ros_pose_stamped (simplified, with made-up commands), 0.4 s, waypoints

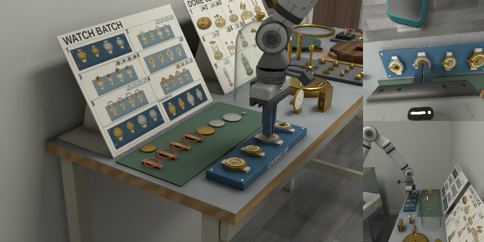R 412 262 53, -1 -1 -100, -29 96 0, 3. Camera -326 1073 565, 73 -55 -41, -61 -80 -1
pose: {position: {x: 0.4118, y: 0.2619, z: 0.0534}, orientation: {x: 0.148, y: -0.989, z: 0.003, w: 0.005}}
gripper: {position: 0.0026}

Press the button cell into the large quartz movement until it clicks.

pose: {position: {x: 0.4119, y: 0.2620, z: 0.0503}, orientation: {x: 0.148, y: -0.989, z: 0.003, w: 0.005}}
gripper: {position: 0.0000}
